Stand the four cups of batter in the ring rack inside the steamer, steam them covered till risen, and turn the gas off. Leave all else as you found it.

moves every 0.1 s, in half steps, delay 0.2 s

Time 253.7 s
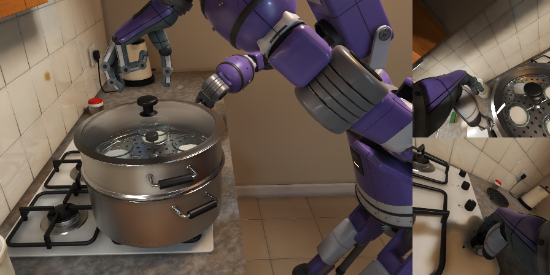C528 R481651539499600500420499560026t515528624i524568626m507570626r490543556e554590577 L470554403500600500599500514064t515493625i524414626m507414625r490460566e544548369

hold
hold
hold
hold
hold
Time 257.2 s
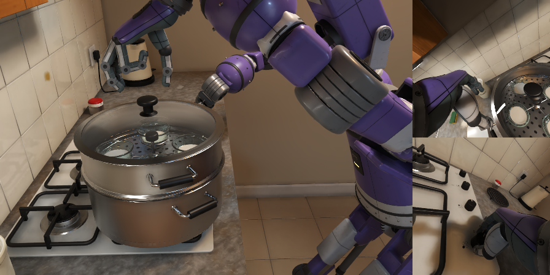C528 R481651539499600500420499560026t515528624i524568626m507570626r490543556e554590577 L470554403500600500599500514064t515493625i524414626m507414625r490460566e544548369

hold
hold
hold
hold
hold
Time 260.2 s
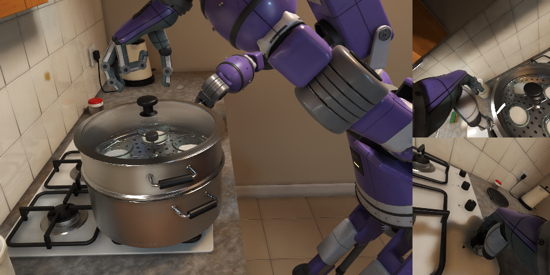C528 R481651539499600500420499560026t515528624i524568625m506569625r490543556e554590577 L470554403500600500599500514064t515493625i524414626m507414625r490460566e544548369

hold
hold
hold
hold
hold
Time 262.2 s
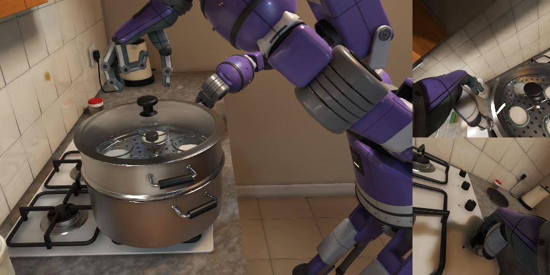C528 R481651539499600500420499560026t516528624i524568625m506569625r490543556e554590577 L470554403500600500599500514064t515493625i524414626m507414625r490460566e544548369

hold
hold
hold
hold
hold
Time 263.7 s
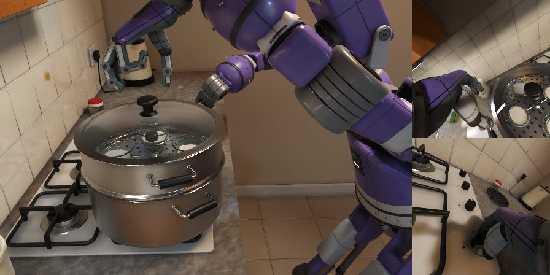C528 R481651539499600500420499560026t516528624i524568625m506569625r490543556e554590577 L470554403500600500599500514064t515493625i524414626m507414625r490460566e544548369

hold
hold
hold
hold
hold
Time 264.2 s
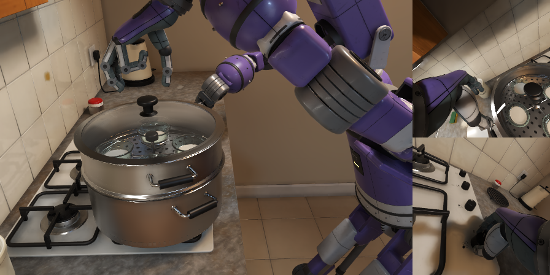C528 R481651539499600500420499560026t516528624i524568625m507569625r490543556e554590577 L470554403500600500599500514064t515493625i524414626m507414625r490460566e544548369

hold
hold
hold
hold
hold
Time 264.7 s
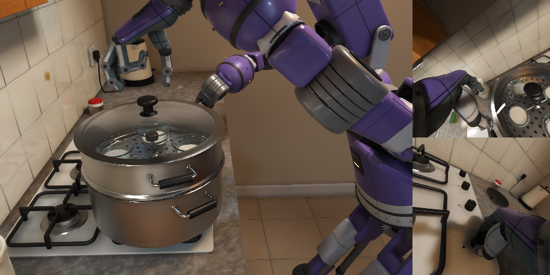C528 R481651539499600500420499560026t516528624i524568625m507569625r490543556e554590577 L470554403500600500599500514064t515493625i524414626m507414625r490460566e544548369

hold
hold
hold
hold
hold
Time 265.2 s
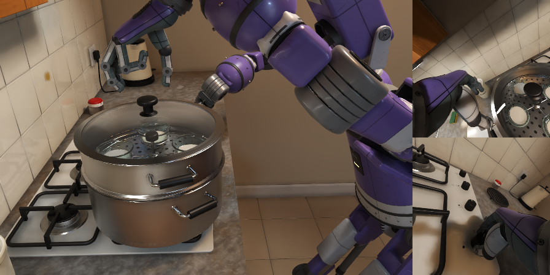C528 R481651539499600500420499560026t516528624i524568625m507569625r490543556e554590577 L470554403500600500599500514064t515493625i524414626m507414625r490460566e544548369

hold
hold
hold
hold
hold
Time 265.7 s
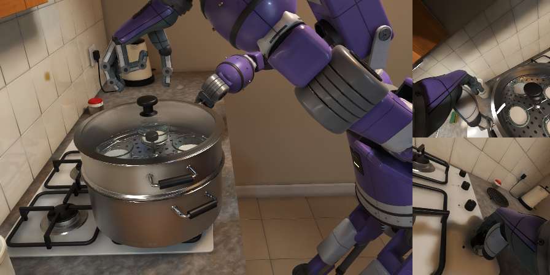C528 R481651539499600500420499560026t516528624i524568625m507569625r490543556e554590577 L470554403500600500599500514064t515493625i524414626m507414625r490460566e544548369

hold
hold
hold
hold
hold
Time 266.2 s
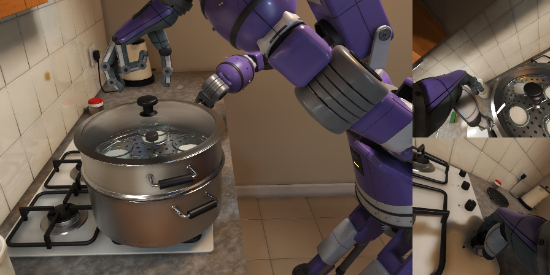C528 R481651539499600500420499560026t516528624i524568625m507569625r490543556e554590577 L470554403500600500599500514064t515493625i524414626m507414625r490460566e544548369

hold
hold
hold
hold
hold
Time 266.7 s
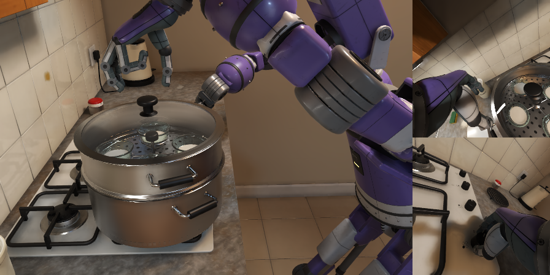C528 R481651539499600500420499560026t516528624i524568625m507569625r490543556e554590577 L470554403500600500599500514064t515493625i524414626m507414625r490460566e544548369

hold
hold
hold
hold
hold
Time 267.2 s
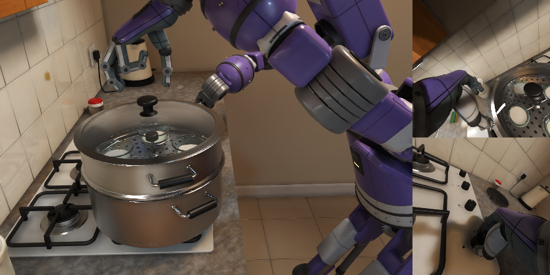C528 R481651539499600500420499560026t516528624i524568625m507569625r490543556e554590577 L470554403500600500599500514064t515493625i524414626m507414625r490460566e544548369

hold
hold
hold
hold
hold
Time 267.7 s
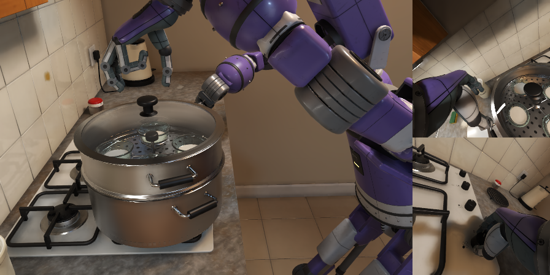C528 R481651539499600500420499560026t516528624i524568625m507569625r490543556e554590577 L470554403500600500599500514064t515493625i524414626m507414625r490460566e544548369

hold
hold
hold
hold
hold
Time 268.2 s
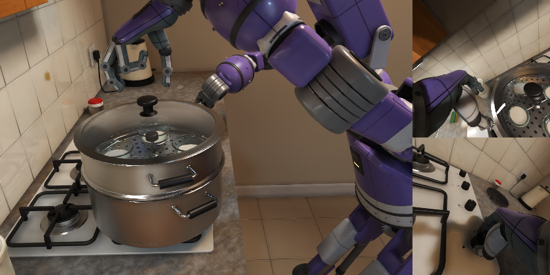C528 R481651539499600500420499560026t516528624i524568625m507569625r490543556e554590577 L470554403500600500599500514064t515493625i524414626m507414625r490460566e544548369

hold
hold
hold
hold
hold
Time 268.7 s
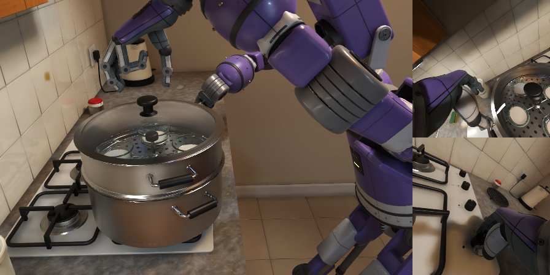C528 R481651539499600500420499560026t516528624i524568625m507569625r490543556e554590577 L470554403500600500599500514064t515493625i524414626m507414625r490460566e544548369

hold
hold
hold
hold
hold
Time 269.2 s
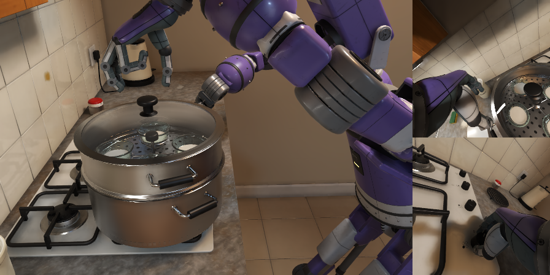C528 R481651539499600500420499560026t516528624i524568625m507569625r490543556e554590577 L470554403500600500599500514064t515493625i524414626m507414625r490460566e544548369

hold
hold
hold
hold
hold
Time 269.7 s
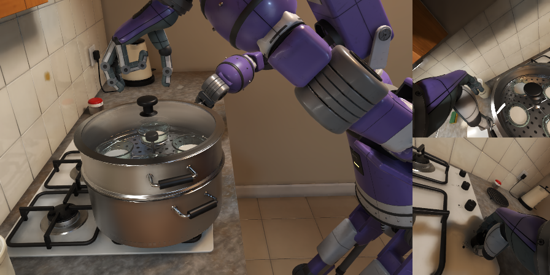C528 R481651539499600500420499560026t516528624i524568625m507569625r490543556e554590577 L470554403500600500599500514064t515493625i524414626m507414625r490460566e544548369

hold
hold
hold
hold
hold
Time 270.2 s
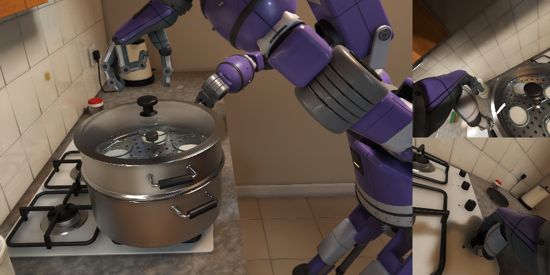C528 R481651539499600500420499560026t516528624i524568625m507569625r490543556e554590577 L470554403500600500599500514064t515493625i524414626m507414625r490460566e544548369

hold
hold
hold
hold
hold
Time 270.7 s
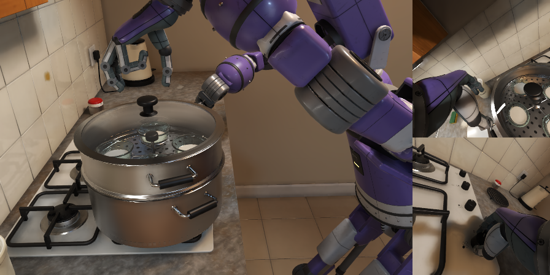C528 R481651539499600500420499560026t516528624i524568625m507569625r490543556e554590577 L470554403500600500599500514064t515493625i524414626m507414625r490460566e544548369

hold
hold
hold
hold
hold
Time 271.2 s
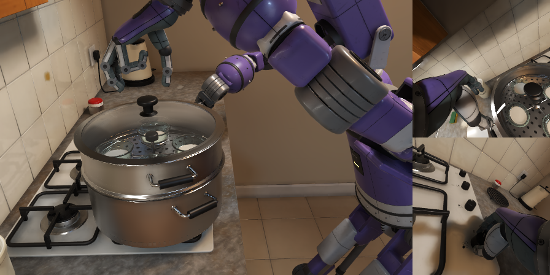C528 R481651539499600500420499560026t516528624i524568625m507569625r490543556e554590577 L470554403500600500599500514064t515493625i524414626m507414625r490460566e544548369

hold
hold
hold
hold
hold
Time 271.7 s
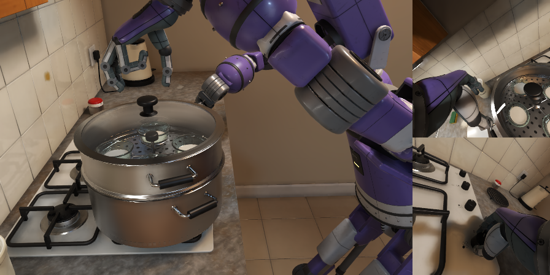C528 R481651539499600500420499560026t516528624i524568625m507569625r490543556e554590577 L470554403500600500599500514064t515493625i524414626m507414625r490460566e544548369

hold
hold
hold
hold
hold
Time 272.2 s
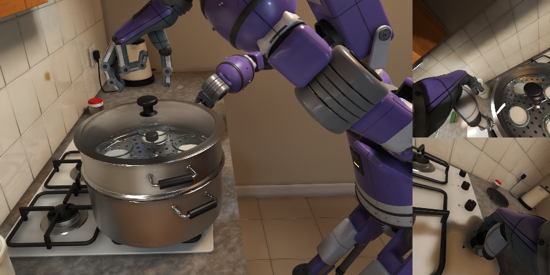C528 R481651539499600500420499560026t516528624i524568625m507569625r490543556e554590577 L470554403500600500599500514064t515493625i524414626m507414625r490460566e544548369

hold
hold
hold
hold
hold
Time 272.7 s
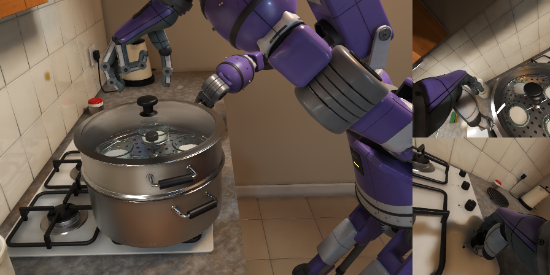C528 R481651539499600500420499560026t516528624i524568625m507569625r490543556e554590577 L470554403500600500599500514064t515493625i524414626m507414625r490460566e544548369

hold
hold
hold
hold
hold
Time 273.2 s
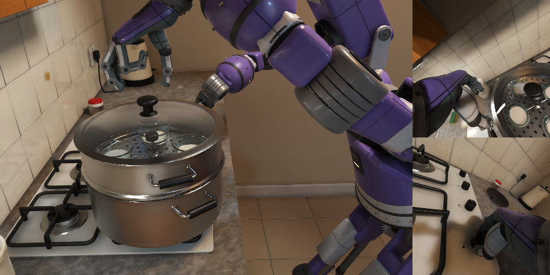C528 R481651539499600500420499560026t516528624i524568625m507569625r490543556e554590577 L470554403500600500599500514064t515493625i524414626m507414625r490460566e544548369

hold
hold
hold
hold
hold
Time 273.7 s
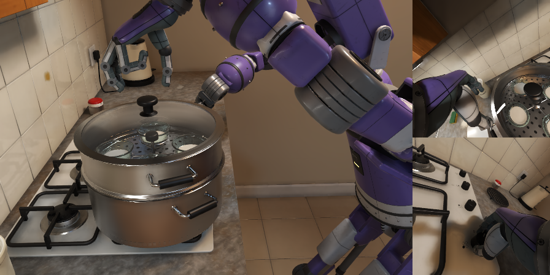C528 R481651539499600500420499560026t516528624i524568625m507569625r490543556e554590577 L470554403500600500599500514064t515493625i524414626m507414625r490460566e544548369

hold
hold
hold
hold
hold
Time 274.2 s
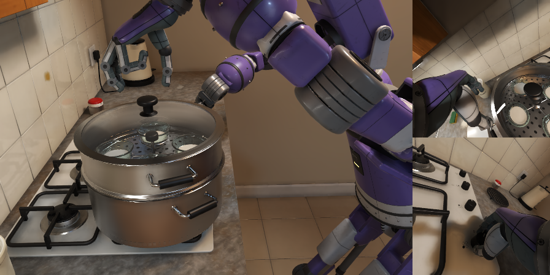C528 R481651539499600500420499560026t516528624i524568625m507569625r490543556e554590577 L470554403500600500599500514064t515493625i524414626m507414625r490460566e544548369

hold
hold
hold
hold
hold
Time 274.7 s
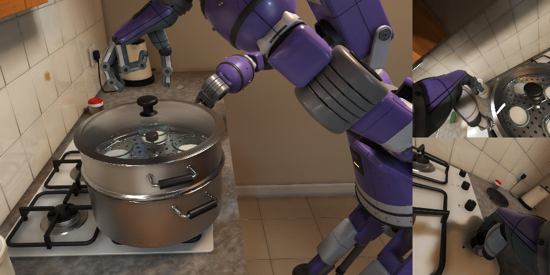C528 R481651539499600500420499560026t516528624i524568625m507569625r490543556e554590577 L470554403500600500599500514064t515493625i524414626m507414625r490460566e544548369

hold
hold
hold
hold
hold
